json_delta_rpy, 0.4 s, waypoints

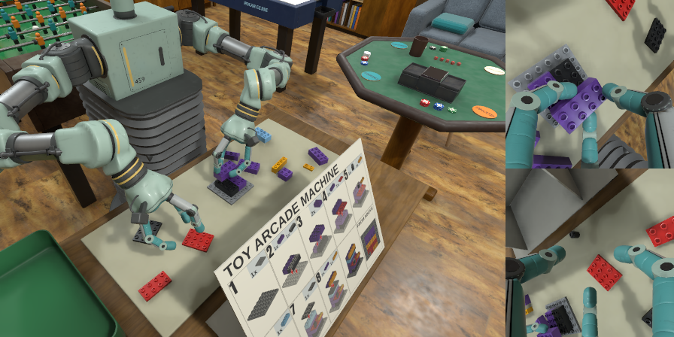R 623 -297 115, 53 23 -82, -74 -33 -58, 63, tips 0 -39 147, 34 20 147, -34 20 147. L 525 -84 79, 1 -54 -84, 1 -84 54, 34, tips 0 25 147, 22 -12 147, -22 -13 146. Base. Camera 957 -500 656, -45 56 -69, 75 66 5

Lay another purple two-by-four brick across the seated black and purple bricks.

{"right": {"position": {"x": 0.0, "y": -0.1, "z": 0.0}, "grip": 0.45, "thumb": {"thumb_x": 0.0, "thumb_y": -0.3, "thumb_z": 0.2}, "index": {"index_x": 0.4, "index_y": 0.1, "index_z": 0.1}, "middle": {"middle_x": -0.2, "middle_y": 0.3, "middle_z": 0.1}}, "left": {"position": {"x": 1.1, "y": 2.2, "z": -8.8}, "rotation": {"roll": 0.2, "pitch": -0.3, "yaw": 0.2}, "grip": 0.14, "thumb": {"thumb_x": 0.0, "thumb_y": 0.2, "thumb_z": -0.7}, "index": {"index_x": -5.0, "index_y": 0.0, "index_z": -1.0}, "middle": {"middle_x": 4.8, "middle_y": 0.2, "middle_z": -1.0}}, "base": {"forward": 0.2, "left": -0.1, "turn_left": 0.0}}
